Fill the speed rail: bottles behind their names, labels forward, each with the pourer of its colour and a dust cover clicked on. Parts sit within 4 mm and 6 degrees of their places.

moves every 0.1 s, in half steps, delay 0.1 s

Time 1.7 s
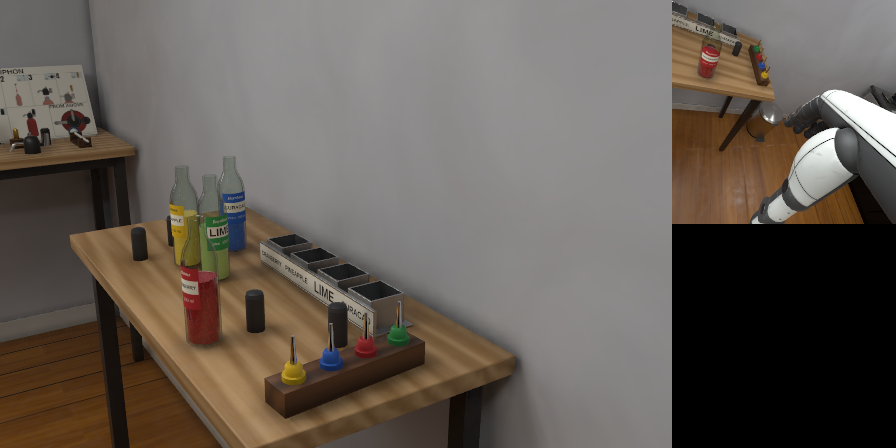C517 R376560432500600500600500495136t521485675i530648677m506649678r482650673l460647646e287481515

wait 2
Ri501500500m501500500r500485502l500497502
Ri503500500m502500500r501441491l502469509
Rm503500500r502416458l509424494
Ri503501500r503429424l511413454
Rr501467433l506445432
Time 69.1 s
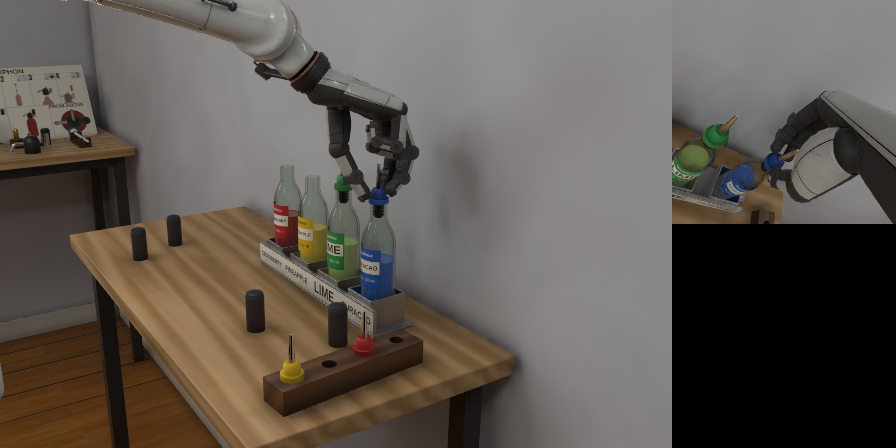C517 R517567520518598492592486537024t521542677i535588678m509586678r485560581l469559573e378488484

R496504499t500493500i499509500m500511500r500500506l500499503
Rm500503500r500500504l500500502
Rr500500503l501500502
Rr500500503l501500502
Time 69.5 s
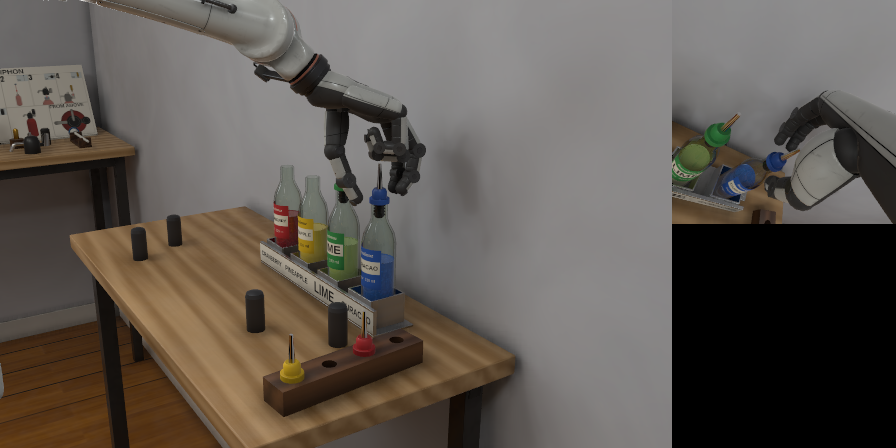C517 R517568520518598492592487537051t521531677i534602678m509603678r486558589l469557579e378488484

Rr500500503l501500502
R499486499r500500503l500500502
R499464499l500500502
R500446492
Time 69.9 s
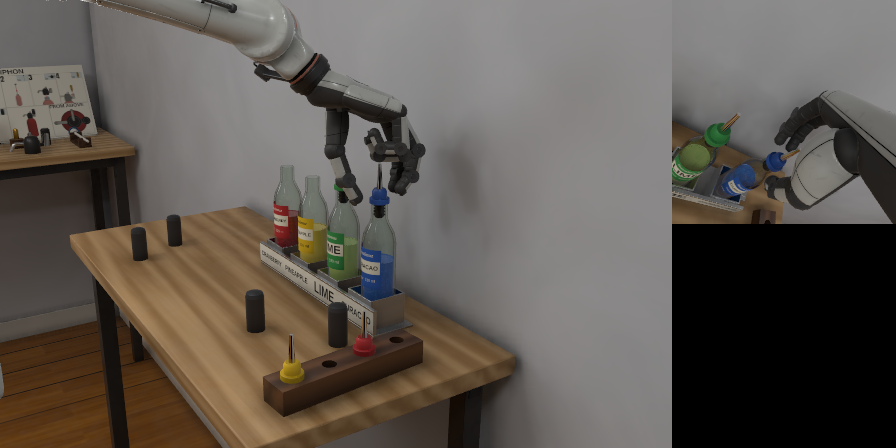C517 R517566520517598492592487537050t521531677i534602678m509602678r486558593l469557582e378488483

R502442479501498501500l501499501
R510464453501494504500l501499501
R518504424501492504500l501499501
R511536405503490506500
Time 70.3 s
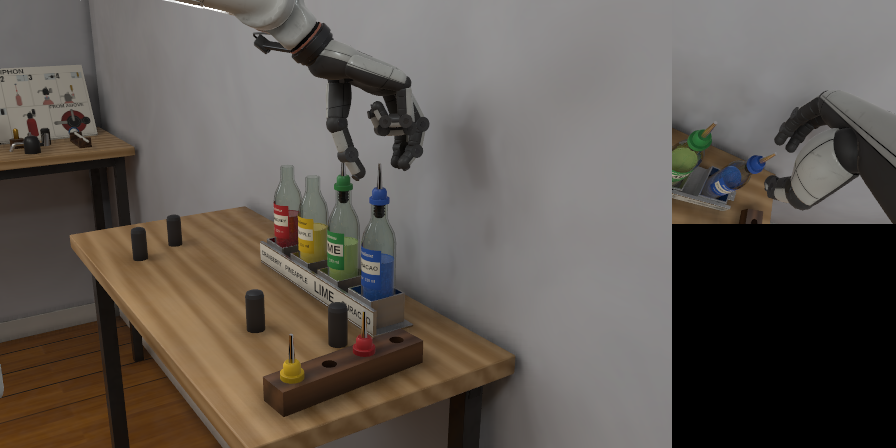C517 R519557512516598493591488540050t521531677i534602678m509602678r486558594l470556584e379488481

R489546404504488507500
R471546408503486506500
R457546413501486507500
R448546419503486509500
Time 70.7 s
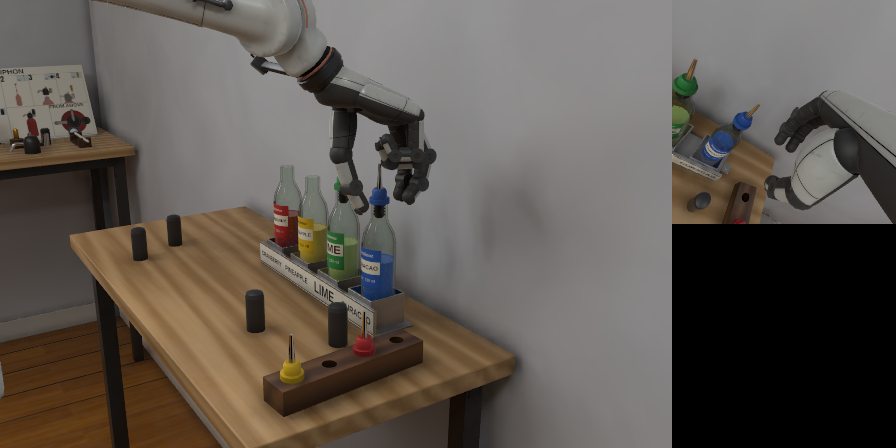C517 R517566494513599496587490548050t521531677i534602678m509602678r486558594l470555584e380488476

R441548420501486510500
R437548425501486510500
R433548426500486508500
R437544430500488508500
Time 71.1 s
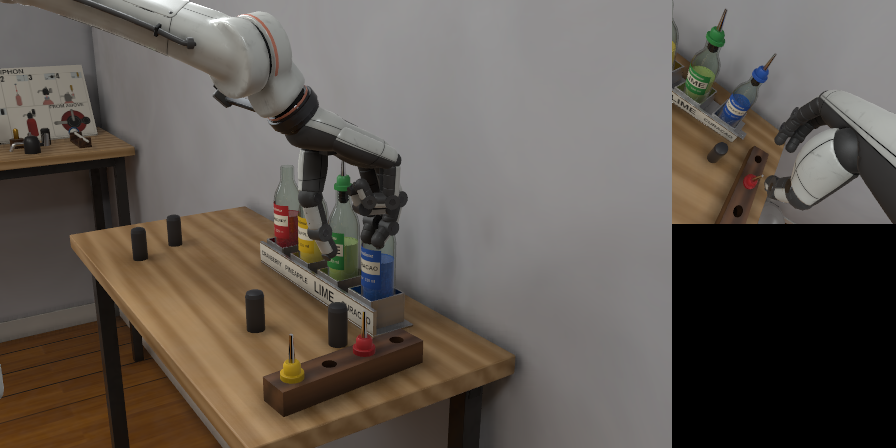C517 R503578475507600499582495558050t521531677i534602678m509602678r486558594l470555584e376487469

R438544435500488508500
R445542442500490508500
R452540449500492508500
R465540464499492507500
